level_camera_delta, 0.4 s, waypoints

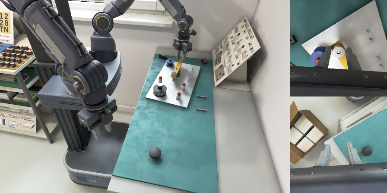R -140 524 425, 0 100 0, 62 0 79, 35. L 216 638 1082, 0 100 0, 55 0 -83, 34. Base. Camera 714, 0 66 75, 100 0 0

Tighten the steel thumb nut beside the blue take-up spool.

R500500500500500500500 L501500499500394500500 B500500500
